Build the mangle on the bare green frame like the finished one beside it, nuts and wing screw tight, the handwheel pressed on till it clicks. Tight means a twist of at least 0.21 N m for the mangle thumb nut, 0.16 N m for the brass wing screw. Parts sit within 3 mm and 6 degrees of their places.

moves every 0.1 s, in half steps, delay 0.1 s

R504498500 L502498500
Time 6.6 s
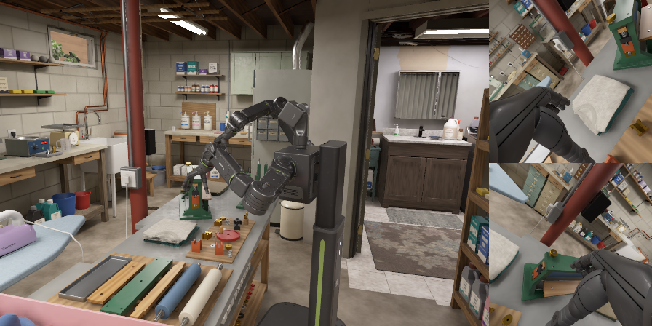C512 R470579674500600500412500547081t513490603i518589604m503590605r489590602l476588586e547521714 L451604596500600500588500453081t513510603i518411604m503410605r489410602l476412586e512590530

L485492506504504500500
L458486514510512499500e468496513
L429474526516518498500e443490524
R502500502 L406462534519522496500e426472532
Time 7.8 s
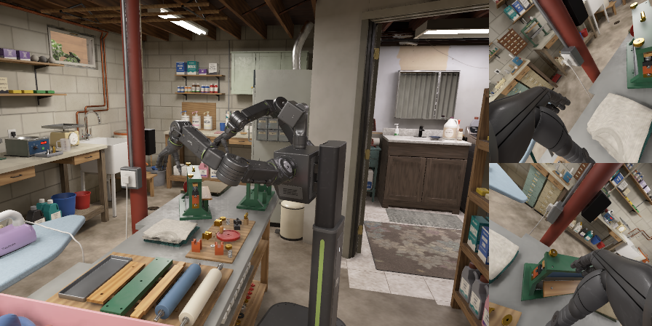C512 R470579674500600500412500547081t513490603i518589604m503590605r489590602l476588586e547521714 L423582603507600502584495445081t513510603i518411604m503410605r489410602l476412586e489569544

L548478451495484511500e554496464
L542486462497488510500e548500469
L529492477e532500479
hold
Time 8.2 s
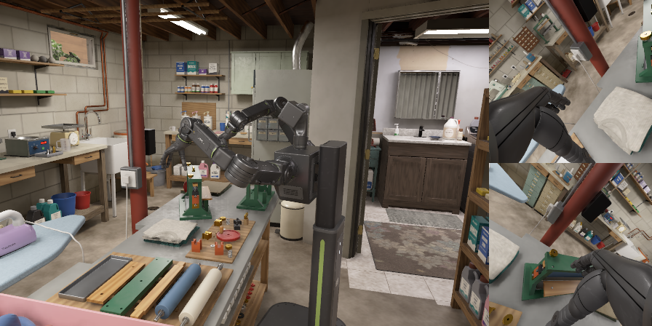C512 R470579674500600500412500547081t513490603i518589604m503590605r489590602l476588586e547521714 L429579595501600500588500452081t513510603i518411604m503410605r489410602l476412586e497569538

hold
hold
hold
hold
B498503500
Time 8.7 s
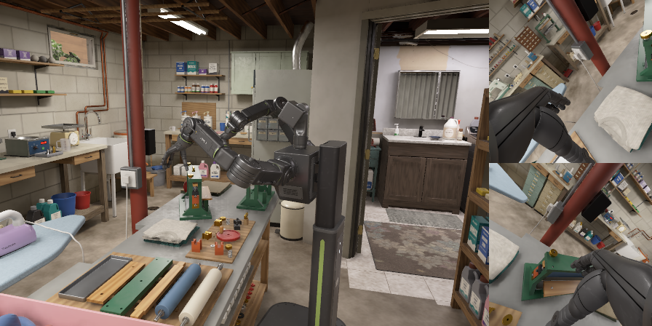C512 R470579674500600500412500547081t513490603i518589604m503590605r489590602l476588586e547521714 L430579594500600500588500453081t513510603i518411604m503410605r489410602l476412586e499569537

B496510500
B492518499
B489525498
B485532498
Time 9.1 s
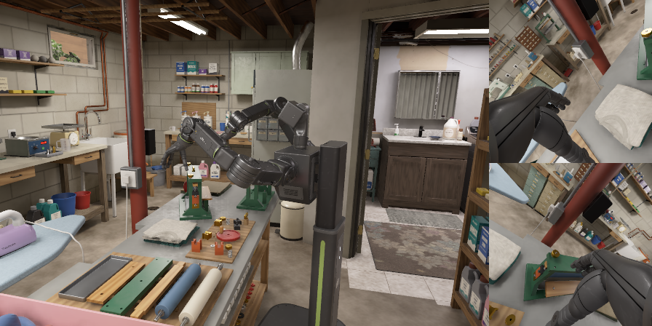C512 R470579671500600500412500547081t513490603i518589604m503590605r489590602l476588586e546521709 L430579591500600500588500453081t513510603i518411604m503410605r489410602l476412586e499569533

B482538498
B480544498
B478549498
B476553498
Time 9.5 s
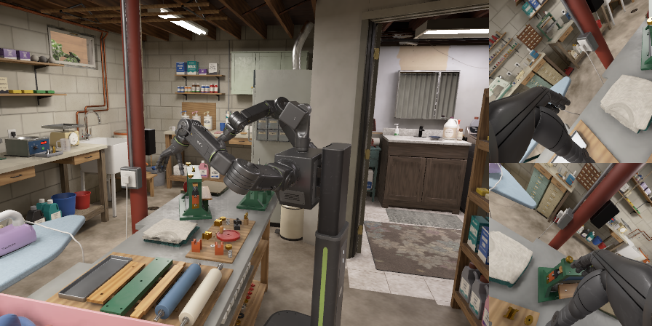C512 R469578653500600500412500547081t513490603i518589604m503590605r489590602l476588586e546521692 L429579573500600500588500453081t513510603i518411604m503410605r489410602l476412586e497569516

B474556497
B474559497
B473560497
B472561497
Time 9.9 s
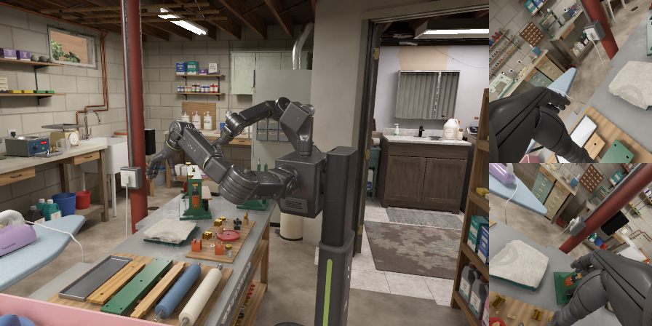C512 R467579627500600500412500548081t513490603i518589604m503590605r489590602l476588586e545521665 L426579548500600500588500452081t513510603i518411604m503410605r489410602l476412586e494569489

B472560497
B474559497
B475556497
B476553497
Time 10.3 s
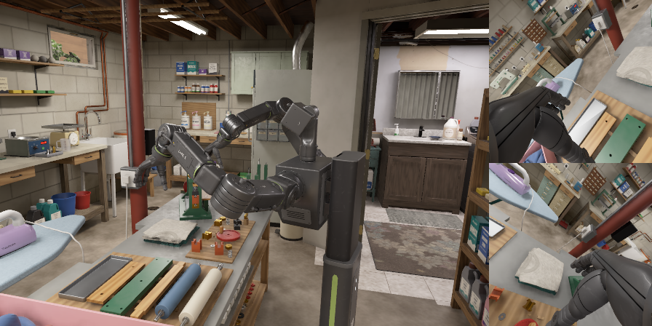C512 R465578598500600500413500549081t513490603i518589604m503590605r489590602l476588586e543521637 L424579520500600500587500451081t513510603i518411604m503410605r489410602l476412586e491568461

B477549498
B480544498
B482538498
B485532498
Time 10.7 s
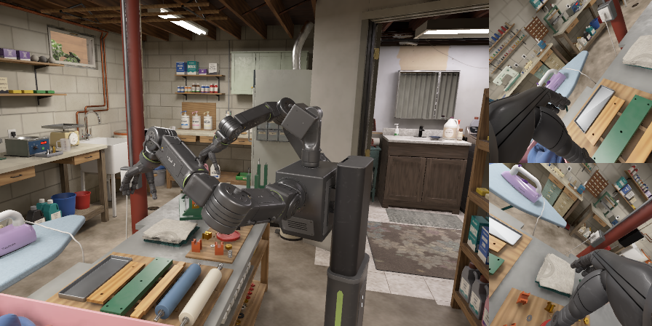C512 R463579575500600500413500550081t513490603i518589604m503590605r489590602l476588586e542521613 L421579497500600500587500450081t513510603i518411604m503410605r489410602l476412586e488568438

B488526499
B492519499
B496511500
hold
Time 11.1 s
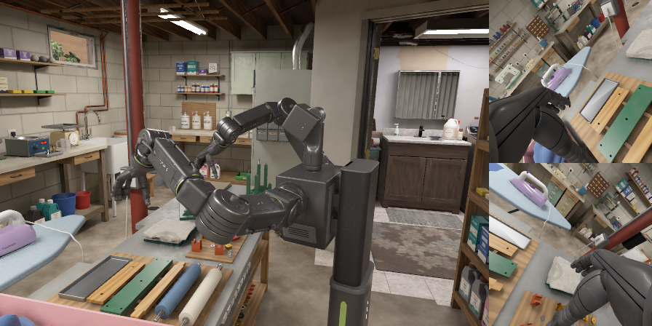C512 R462579563500600500413500550081t513490603i518589604m503590605r489590602l476588586e541521601 L420579485500600500587500450081t513510603i518411604m503410605r489410602l476412586e487568426

hold
hold
hold
hold
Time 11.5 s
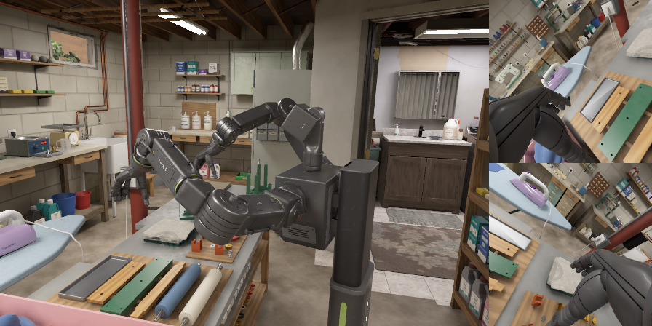C512 R462579563500600500413500550081t513490603i518589604m503590605r489590602l476588586e540521600 L420579484500600500587500450081t513510603i518411604m503410605r489410602l476412586e486568425

hold
hold
hold
hold
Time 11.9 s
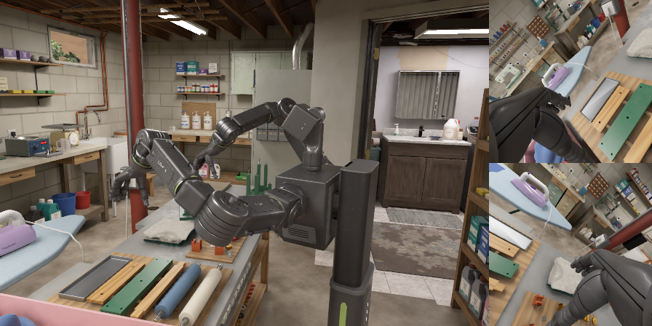C512 R462579562500600500413500550081t513490603i518589604m503590605r489590602l476588586e540521599 L419579484500600500587500450081t513510603i518411604m503410605r489410602l476412586e486569425

hold
hold
hold
Lt500504499i500495498m500498499r500499500
